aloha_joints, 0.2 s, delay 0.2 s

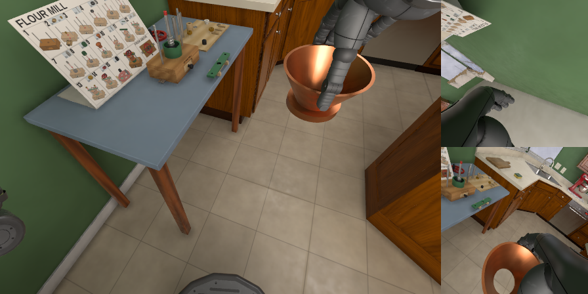R joints 131 42 -79 122 -90 99 -89, 400 -117 1128, 5 11 -99, 99 -17 3, 96, tips 15 -16 121, 21 112 120, 4 107 125, -12 106 122, -28 104 103. L joints -36 50 26 133 -103 -57 -41, 309 441 1123, 0 0 100, -97 -26 0, 96, tips 15 11 123, 21 -104 125, 4 -105 125, -12 -105 122, -28 -103 103. Torso joints 213. Base. Head 4 45. Camera 131 6 1292, 62 4 -79, 6 -100 -1
[-0.627, 0.876, 0.448, 2.320, -1.800, -1.003, -0.720, 1.00, 0.015, 0.011, 0.123, 0.021, -0.104, 0.125, 0.004, -0.105, 0.125, -0.012, -0.105, 0.122, -0.028, -0.103, 0.103, 2.287, 0.732, -1.375, 2.123, -1.564, 1.731, -1.554, 1.00, 0.015, -0.016, 0.121, 0.021, 0.112, 0.120, 0.004, 0.107, 0.125, -0.012, 0.106, 0.122, -0.028, 0.104, 0.103, 0.213, 0.000, 0.000, 0.000, 0.062, 0.785]

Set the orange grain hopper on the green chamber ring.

[-0.622, 0.878, 0.442, 2.323, -1.798, -1.001, -0.729, 1.00, 0.015, 0.011, 0.124, 0.021, -0.104, 0.124, 0.004, -0.105, 0.125, -0.012, -0.105, 0.122, -0.028, -0.103, 0.104, 2.285, 0.741, -1.374, 2.124, -1.564, 1.730, -1.562, 0.99, 0.013, -0.006, 0.123, 0.021, 0.105, 0.122, 0.004, 0.101, 0.126, -0.012, 0.102, 0.122, -0.028, 0.104, 0.103, 0.213, 0.008, -0.008, 0.024, 0.062, 0.785]
